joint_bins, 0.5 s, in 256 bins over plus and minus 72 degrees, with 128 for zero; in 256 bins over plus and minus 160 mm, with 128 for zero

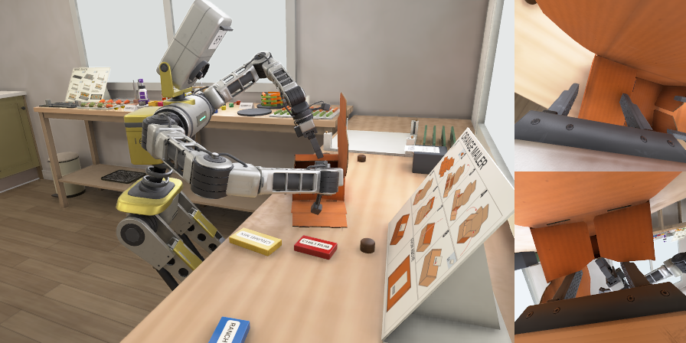R joints 78 51 -91 82 -17 60 -95, 486 -112 81, -5 96 -26, -100 -5 -1, 68. L joints 123 25 -121 104 -86 58 -101, 493 76 96, 39 -7 -92, 3 -100 9, 76. Torso joints 284. Base. Camera 443 -1181 466, -12 94 -33, 99 12 -4

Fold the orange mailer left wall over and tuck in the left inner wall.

128 128 128 128 128 128 128 160 125 127 120 135 110 124 138 113 128 128 128 128
